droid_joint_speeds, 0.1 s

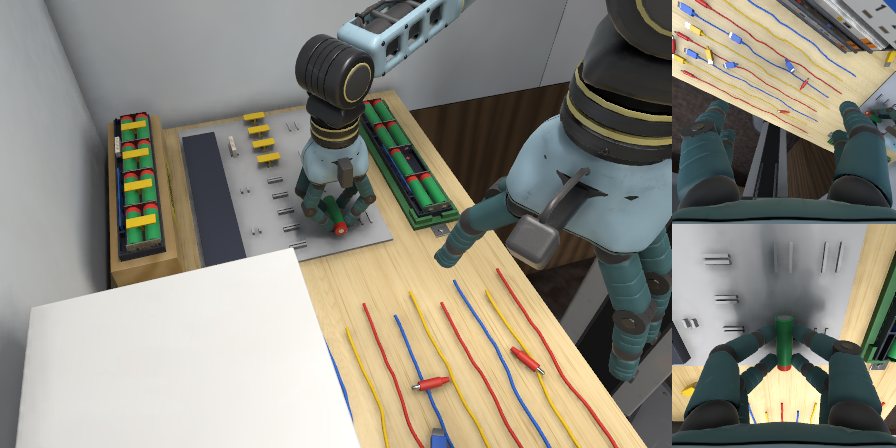R joints -16 31 5 98 32 -83 -150, 332 -397 35, 0 0 -100, -87 50 0, 13, tips 19 -14 130, 19 15 130, -19 15 131, -19 -14 131. L joints 79 -2 -87 71 -102 89 -17, 457 -84 267, 0 0 -100, 0 -100 0, 112, tips 19 66 131, 19 -66 131, -19 -66 131, -19 66 131. Torso joints 862. Base. Camera 716 -43 561, -51 -46 -73, -68 73 0

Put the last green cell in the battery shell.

[-0.27, -0.30, 0.38, 0.38, -0.21, -0.15, 0.71, 1.00, 0.000, 0.000, 0.000, 0.000, 0.000, 0.000, 0.000, 0.000, 0.000, 0.000, 0.000, 0.000, 0.00, 0.01, 0.00, 0.01, 0.00, 0.00, 0.01, 0.00, 0.000, 0.000, 0.000, 0.000, 0.000, 0.000, 0.000, 0.000, 0.000, 0.000, 0.000, 0.000, -0.001, 0.000, 0.000, 0.00]
